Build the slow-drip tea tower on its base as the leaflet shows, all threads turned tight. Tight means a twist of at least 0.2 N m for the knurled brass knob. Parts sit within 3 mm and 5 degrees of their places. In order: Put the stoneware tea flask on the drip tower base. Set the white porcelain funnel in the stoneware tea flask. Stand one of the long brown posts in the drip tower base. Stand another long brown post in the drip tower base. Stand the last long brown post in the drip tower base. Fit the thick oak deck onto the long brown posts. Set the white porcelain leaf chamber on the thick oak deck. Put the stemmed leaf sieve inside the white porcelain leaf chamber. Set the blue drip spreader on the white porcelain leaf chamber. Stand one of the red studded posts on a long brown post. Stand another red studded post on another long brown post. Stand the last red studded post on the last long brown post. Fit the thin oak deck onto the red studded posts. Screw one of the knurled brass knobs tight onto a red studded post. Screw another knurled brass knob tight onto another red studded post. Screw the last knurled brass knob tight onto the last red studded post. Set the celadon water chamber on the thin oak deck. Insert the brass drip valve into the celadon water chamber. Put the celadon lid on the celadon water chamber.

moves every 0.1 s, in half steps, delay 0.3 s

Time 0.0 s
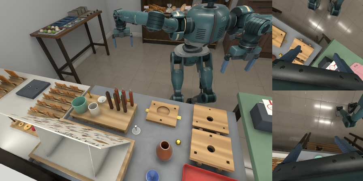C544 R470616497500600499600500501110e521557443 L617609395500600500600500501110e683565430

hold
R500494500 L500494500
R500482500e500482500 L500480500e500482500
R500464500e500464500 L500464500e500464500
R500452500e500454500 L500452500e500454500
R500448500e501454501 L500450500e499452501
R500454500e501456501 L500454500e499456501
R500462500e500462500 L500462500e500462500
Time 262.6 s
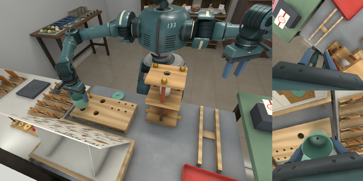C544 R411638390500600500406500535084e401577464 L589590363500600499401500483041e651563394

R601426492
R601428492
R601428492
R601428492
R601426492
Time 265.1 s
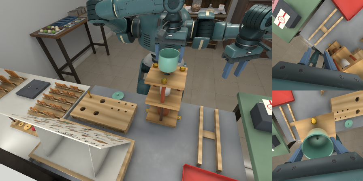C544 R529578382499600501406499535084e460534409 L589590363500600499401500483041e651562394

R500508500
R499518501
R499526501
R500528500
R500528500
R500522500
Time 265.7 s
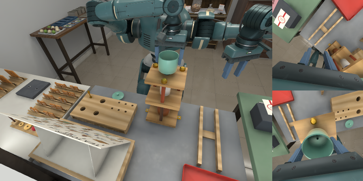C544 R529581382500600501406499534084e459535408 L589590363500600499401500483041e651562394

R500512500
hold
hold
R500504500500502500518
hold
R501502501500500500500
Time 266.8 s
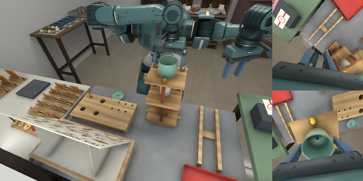C544 R529587382499600501406499535102e459538407 L589590363500600499401500483041e651562394

R500458500
R499440501
R484440504
R462460512
R433480520500500500460
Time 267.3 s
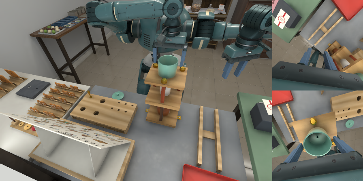C544 R529581382500600501406499535102e459536408 L589590363500600499401500483041e651562394

R406494526500500500460
R399502528500500500460
R407506528501500501460
R417520524501500501460
R419542522501500501460
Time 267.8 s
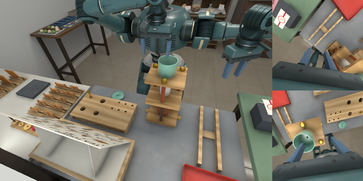C544 R513573387500600500406500535085e448533414 L589590363500600499401500483041e651562394

R413560525500500500467
R407570528
R403574529
R400574529
R400574529
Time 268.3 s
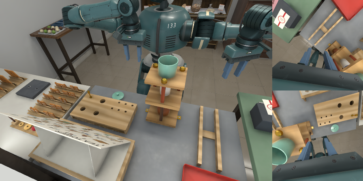C544 R490583393500600500406500535040e426541425 L589590363500600499401500483041e651562394

R402574528
R402574528e456550592
R400574529e465546597
R400574529e475544596
R400574529e482542597
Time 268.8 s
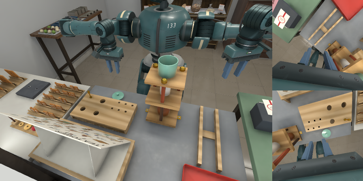C544 R463603400500600500406500535030e407558446 L589590363500600499401500483041e651562394

R400572529e491536592
R400574529e498530582
R403572526e503520572
R406570526
R420558524
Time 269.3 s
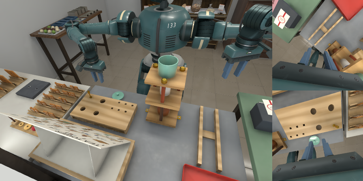C544 R436623408500600500406500535030e400569472 L589590363500600499401500483041e651562394

R440546519
R460530510
R476516507
R487508504
R494504500
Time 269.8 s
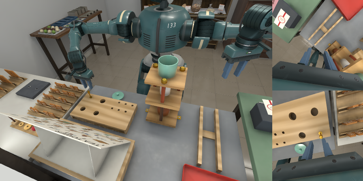C544 R415639413500600500406500535030e401573486 L589590363500600499401500483041e651562394

R497502500
hold
hold
hold
R501510499
R501522499
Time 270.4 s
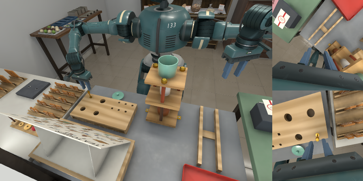C544 R413641414500600500406500535030e402573487 L589590363500600499401500483041e651562394

R500534500
R500538500
R500530500
R501518501
R500508500
hold
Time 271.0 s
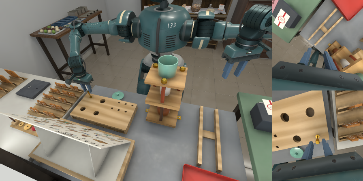C544 R413647414500600500406500535030e401574486 L589590363500600499401500483041e651562394

hold
R500500500500500500470
hold
hold
hold
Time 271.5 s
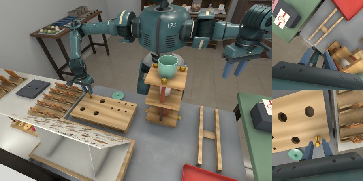C544 R413649414500600500406500535030e401575486 L589590363500600499401500483041e651562394

hold
hold
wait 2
R500486500
R500472500
R500460500
